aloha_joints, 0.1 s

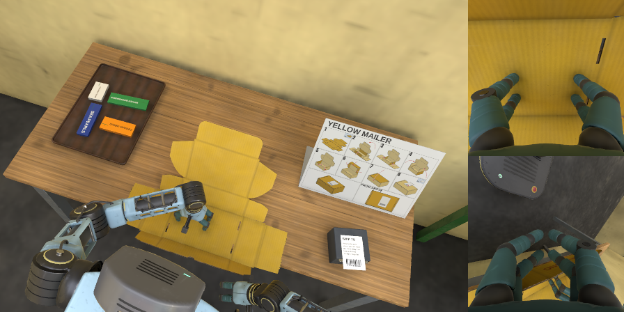R joints 61 81 -115 139 61 -29 -51, 225 -137 841, 1 58 -82, -32 78 54, 6, tips 19 -11 131, 19 11 131, -19 11 131, -19 -11 131. L joints 38 18 -62 92 41 -96 -32, 422 46 817, 0 0 -100, 1 100 0, 81, tips 18 49 131, 19 -48 131, -19 -50 131, -19 50 131. Torso joints 741. Base. Camera 20 -93 2085, 48 6 -88, 30 -95 10
[0.665, 0.313, -1.078, 1.606, 0.723, -1.673, -0.559, 0.73, 0.018, 0.049, 0.131, 0.019, -0.048, 0.131, -0.019, -0.050, 0.131, -0.019, 0.050, 0.131, 1.057, 1.412, -2.011, 2.422, 1.073, -0.509, -0.898, 0.06, 0.019, -0.011, 0.131, 0.019, 0.011, 0.131, -0.019, 0.011, 0.131, -0.019, -0.011, 0.131, 0.741, 0.000, 0.000, 0.000]

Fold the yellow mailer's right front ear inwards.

[0.654, 0.319, -1.086, 1.603, 0.717, -1.657, -0.567, 0.74, 0.019, 0.050, 0.131, 0.019, -0.049, 0.131, -0.019, -0.050, 0.131, -0.019, 0.051, 0.131, 1.044, 1.531, -2.042, 2.331, 1.575, -0.405, -1.303, 0.06, 0.019, -0.011, 0.131, 0.019, 0.011, 0.131, -0.019, 0.012, 0.131, -0.019, -0.011, 0.131, 0.741, 0.000, 0.000, 0.000]
